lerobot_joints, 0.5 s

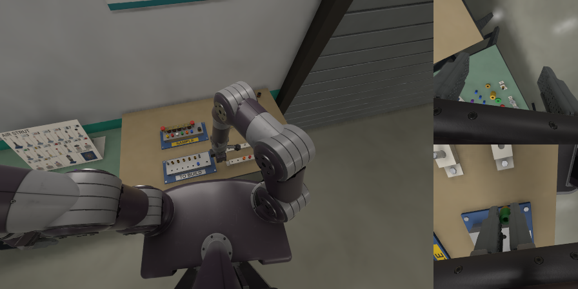R joints -28 28 51 95 -5 6 -65, 325 -48 85, 0 -1 -100, -99 -14 0, 15. L joints 91 8 13 124 0 36 -28, 56 485 309, 0 -1 -100, -89 45 -1, 94. Torso joints 866. Base. Camera 4 -3 872, 46 -4 -89, -9 -100 0
{"right_j1.pos": -28.1, "right_j2.pos": 28.1, "right_j3.pos": 51.2, "right_j4.pos": 94.8, "right_j5.pos": -4.9, "right_j6.pos": 6.1, "right_j7.pos": -65.3, "right_grip.pos": 16, "left_j1.pos": 90.9, "left_j2.pos": 7.7, "left_j3.pos": 12.9, "left_j4.pos": 123.8, "left_j5.pos": 0.2, "left_j6.pos": 36.0, "left_j7.pos": -28.0, "left_grip.pos": 100, "t1.pos": 865.6, "forward.pos": 0.0, "left.pos": 0.0, "turn_left.pos": 0.0}

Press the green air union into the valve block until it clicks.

{"right_j1.pos": -49.2, "right_j2.pos": 38.0, "right_j3.pos": 40.9, "right_j4.pos": 80.3, "right_j5.pos": 0.4, "right_j6.pos": 20.8, "right_j7.pos": -49.5, "right_grip.pos": 0, "left_j1.pos": 90.9, "left_j2.pos": 7.7, "left_j3.pos": 12.8, "left_j4.pos": 123.9, "left_j5.pos": 0.3, "left_j6.pos": 36.0, "left_j7.pos": -28.1, "left_grip.pos": 100, "t1.pos": 865.8, "forward.pos": 0.0, "left.pos": 0.0, "turn_left.pos": 0.0}
